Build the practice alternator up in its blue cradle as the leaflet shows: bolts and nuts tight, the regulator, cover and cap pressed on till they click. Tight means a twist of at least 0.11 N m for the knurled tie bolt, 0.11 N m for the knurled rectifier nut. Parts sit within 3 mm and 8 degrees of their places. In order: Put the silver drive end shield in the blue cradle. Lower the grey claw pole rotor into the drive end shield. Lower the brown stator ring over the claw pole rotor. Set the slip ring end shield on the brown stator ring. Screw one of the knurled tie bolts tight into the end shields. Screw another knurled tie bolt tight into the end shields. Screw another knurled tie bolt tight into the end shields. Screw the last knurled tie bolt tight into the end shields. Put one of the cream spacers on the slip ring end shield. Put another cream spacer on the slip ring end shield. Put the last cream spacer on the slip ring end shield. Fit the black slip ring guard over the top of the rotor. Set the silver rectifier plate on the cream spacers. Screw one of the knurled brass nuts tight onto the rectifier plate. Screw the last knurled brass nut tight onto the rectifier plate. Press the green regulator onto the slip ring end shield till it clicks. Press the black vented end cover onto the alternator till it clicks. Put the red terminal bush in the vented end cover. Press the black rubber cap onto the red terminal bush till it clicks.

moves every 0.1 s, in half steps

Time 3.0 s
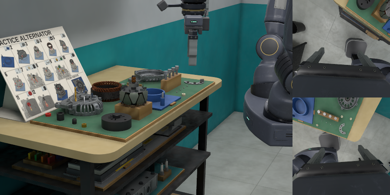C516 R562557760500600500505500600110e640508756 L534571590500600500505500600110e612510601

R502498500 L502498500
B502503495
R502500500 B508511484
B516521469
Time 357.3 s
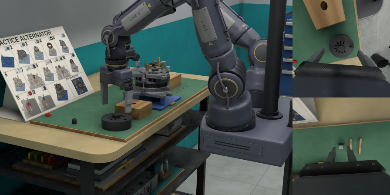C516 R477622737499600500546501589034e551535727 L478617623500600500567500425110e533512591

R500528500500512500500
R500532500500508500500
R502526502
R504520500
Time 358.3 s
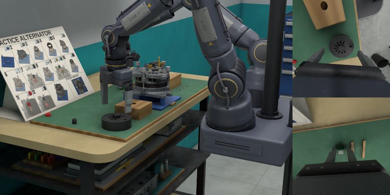C516 R477630737500600500550500586034e548538727 L478617623500600500567500425110e533512591

R502498500
hold
hold
hold
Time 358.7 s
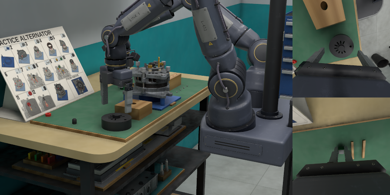C516 R477630737500600500550500586019e548538727 L478617623500600500567500425110e533512591

hold
hold
R504476498
R507450491
R513430476
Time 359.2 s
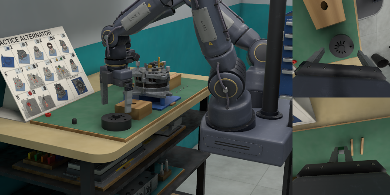C516 R478623736500600500550500586019e550536726 L478617623500600500567500425110e533512591

R523420459500498500500
R528414450
R528416448500498500500
R528416448500498498500
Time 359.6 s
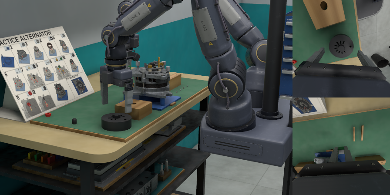C516 R483605725499600500549500587019e558526722 L478617623500600500567500425110e533512591

R530416446500496498500
R535428437500496500500
R540442427500496500500
R545462418500496500500
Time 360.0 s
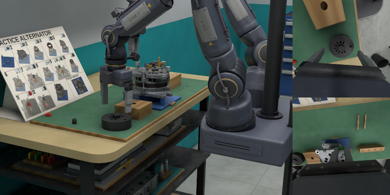C516 R491591711499600500547500589019e567518716 L478617623500600500567500425110e533512591

R544482416500496500500
R541502423500496500500
R535514437
R522522463498498498500
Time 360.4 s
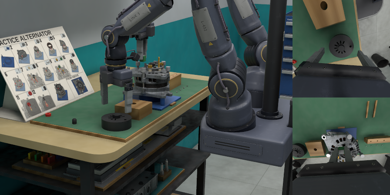C516 R498592696499600500544500590019e573513712 L478617623500600500567500425110e533512591

R510528485
R504520498
hold
R504498500500500502500
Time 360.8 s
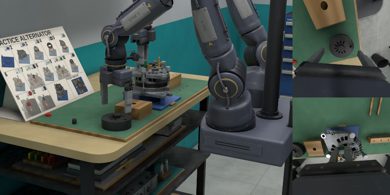C516 R499596695500600500544500590019e572514711 L478617623500600500567500425110e533512591

hold
R502498502
hold
R500502502
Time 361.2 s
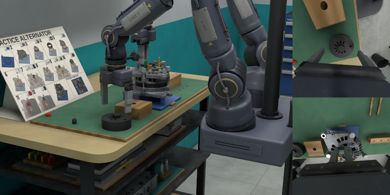C516 R499596695500600500544500590019e572514711 L478617623500600500567500425110e533512591

R500506502
R502506502
R504504502
R504502500
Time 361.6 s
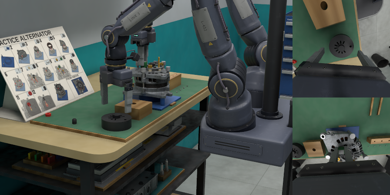C516 R499597695500600500544500590019e572514711 L478617623500600500567500425110e533512591

R502502500
R502504500
R502504502
R502506502
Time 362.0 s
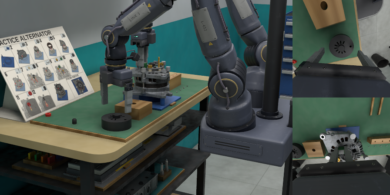C516 R499598695500600500544500590019e572514711 L478617623500600500567500425110e533512591

R502508502
R502498502
hold
hold
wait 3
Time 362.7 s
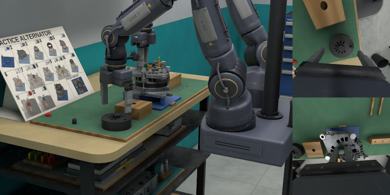C516 R499598695499600500544500590019e572514711 L478617623500600500567500425110e533512591

R502498502
hold
hold
hold
R502498502500500500500
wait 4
R502498502500500500515 L504512502
R502494502500500500506 L504526502
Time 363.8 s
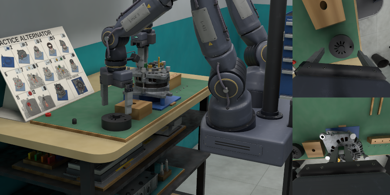C516 R499599695500600500544500590019e571514711 L478619623500600500567500425110e532512591

R502474502 L502534500
R507454507498500500539 L502534500
R528460531 L504530500
R549476559500500500500 L504524502500500500460
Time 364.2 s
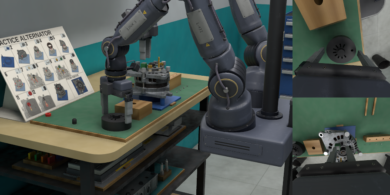C516 R502591700500600500544500590036e576512713 L478626623500600500567500425110e528514592

R561490573 L504512502500500500460
R566498581 L502504500500500500460
R568504583 L502498500
R566506581 L502498500500500502460
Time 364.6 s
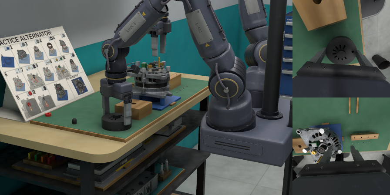C516 R516591717500600500544500590060e589509721 L478627623500600500567500425097e526515592

R566508583500502500500 L502498500500500502490
R566510581 L502498500500500500490
R566510583 L502498500500500500490
R566510583
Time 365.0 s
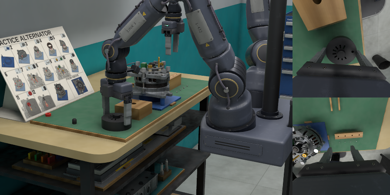C516 R529594735499600499545501589060e602508726 L478627623500600501567500425097e526515592

R568512581
R566512579
R561510575
R554508568502502500500
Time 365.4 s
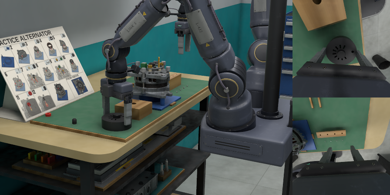C516 R543596752499600499545501589060e611508728 L478627623500600501567501425097e526515592

R540506550
R528504533
R516502516
hold
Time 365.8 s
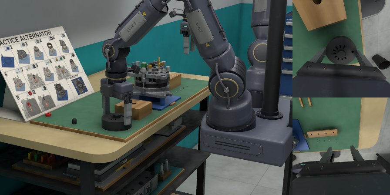C516 R548597758499600500546500589060e614508728 L478627623500600501567500425097e526515592

hold
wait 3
R500498498
hold
hold
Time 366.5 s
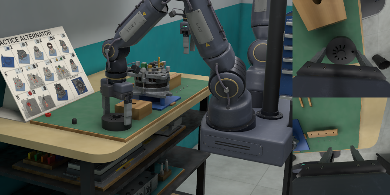C516 R547597758499600500546500589060e614508728 L478627623500600501567500425097e526515592

hold
L502474500
L502448502
L505428511
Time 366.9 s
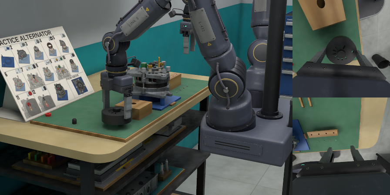C516 R547597758499600500546500589060e614508728 L478620624500600501567501425097e530513591

L511424527500502500500
L522428550500504500500
L531438571500506500500
L536440582500506500500
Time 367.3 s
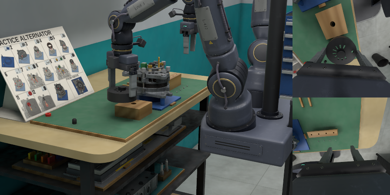C516 R547597758499600500546500589060e614508728 L483605636499600500564501423097e537511591

L536444584500506498500
L534446583500506498500
L534448583500506500500
L536448584502506500500
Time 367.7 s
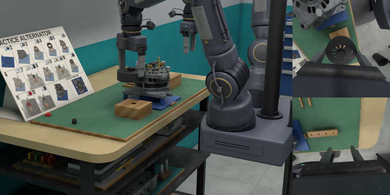C516 R547597758499600500546500589060e614508728 L490594654500600500561500421097e536510594

L538448584502506500500
L538448586500506500500
L536452584500506500500
L537458588500506500500
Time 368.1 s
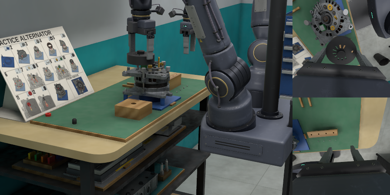C516 R547597758499600500546500589060e614508728 L498583673500600500557500418097e532510602

L539464592502506500500
L539480590502506500500
L537494588500506500500
L528514567500506500500
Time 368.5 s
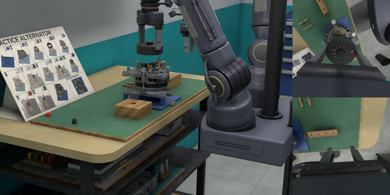C516 R547597758499600500546500589060e614508728 L506580693500600500553500415097e527512616

L521530544
L511538521
L502534504
L502520496
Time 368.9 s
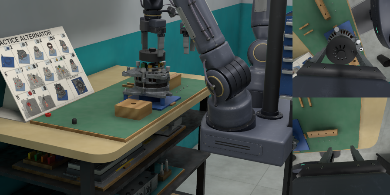C516 R547597758499600500546500589060e614508728 L507588697500600500553500415097e524514622

hold
L502498498
hold
hold
L500502498
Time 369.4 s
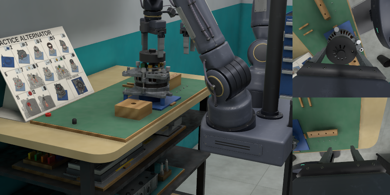C516 R547597758499600500546500589060e614508728 L508588697500600500553500415097e524514622

L500508498
L500508498
L502506498
hold
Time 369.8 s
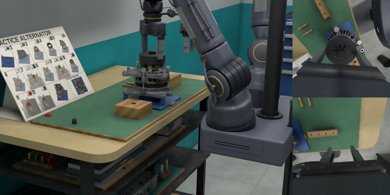C516 R547597758499600500546500589060e614508728 L507590697500600500553500415097e524515622

L502502498
L502502498
L500504498
L500504498
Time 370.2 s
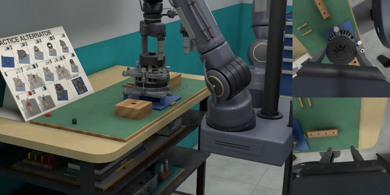C516 R547597758499600500546500589060e614508728 L507591697500600500553500415097e524515622

L502504498
L502506498
L502508498
L502510498
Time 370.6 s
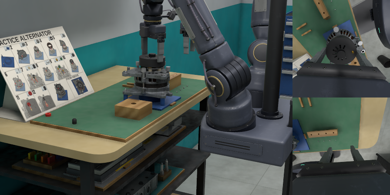C516 R547597758499600500546500589060e614508728 L507592697500600500553500415097e523515622

L502510498
L502510498
L502510498
L500510498
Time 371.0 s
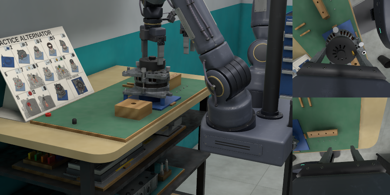C516 R547597758499600500546500589060e614508728 L507595697500600500553500415097e523515623

L500510498
L502510498
L502508498
L502498498
hold
